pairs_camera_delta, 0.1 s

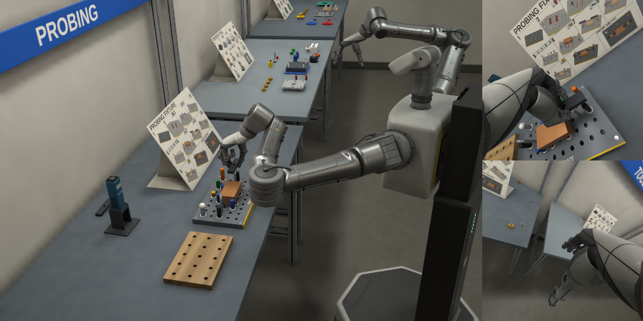R 483 -438 2187, 6 87 48, -81 -24 53, 104, tips 9 -10 133, 25 112 135, 7 113 135, -11 113 131. L -26 11 1808, 5 88 48, 96 8 -26, 19, tips 16 -33 133, 25 -69 135, 7 -69 135, -11 -47 60. Base. Camera 1000, -5 -87 -48

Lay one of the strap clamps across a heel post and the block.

R: position x=+0 y=+0 z=+0 rotation rx=+0.1 ry=+0.0 rz=+0.0 | L: position x=+1 y=-1 z=+2 rotation rx=-0.1 ry=-0.4 rz=-0.3 grip=-15 thumb thumb_x=-3 thumb_y=-16 thumb_z=-5 index index_x=-1 index_y=+8 index_z=-2 middle middle_x=-1 middle_y=+8 middle_z=-3 ring ring_x=+0 ring_y=+1 ring_z=+0 | base forward=+0 left=+0 turn_left=+0.0
